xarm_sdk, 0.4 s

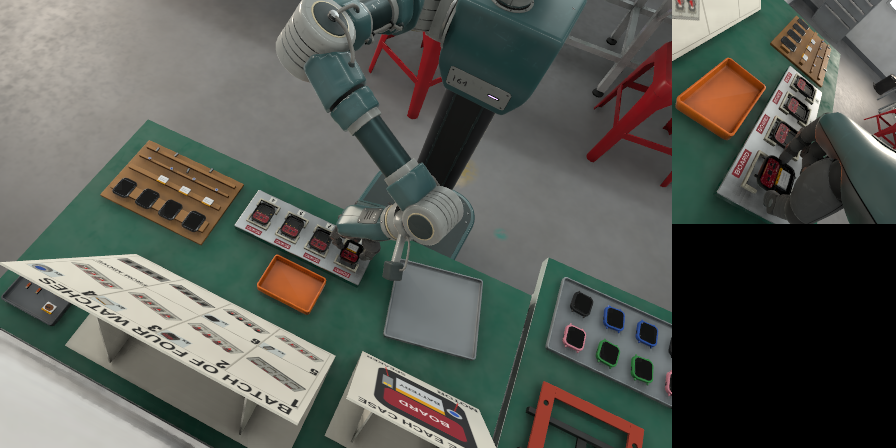R 515 -24 38, 0 1 -100, 10 -99 -1, 21, tips 15 22 124, 15 71 126, 7 45 63, -10 42 56, -22 42 51. Base. Camera 892 92 827, -45 -19 -87, -53 85 9
arm.set_servo_cartesian([515.4, -24.1, 37.6, -179.5, 0.1, 5.9])
arm.set_gripper_position(182)
arm.move_thumb(15.2, 22.4, 124.4)
arm.move_index(15.1, 70.7, 125.5)
arm.move_middle(6.6, 45.1, 62.6)
arm.move_ring(-10.3, 42.2, 56.4)
arm.move_little(-21.8, 41.6, 51.5)
base.move(0.0, 0.0, 0.0)

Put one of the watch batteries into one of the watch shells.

arm.set_servo_cartesian([515.1, -23.8, 34.8, -179.5, 0.1, 6.0])
arm.set_gripper_position(49)
arm.move_thumb(15.3, 31.0, 123.3)
arm.move_index(16.2, 61.3, 123.7)
arm.move_ring(-10.1, 42.0, 56.5)
arm.move_little(-21.2, 41.1, 51.8)
base.move(0.0, 0.1, 0.0)
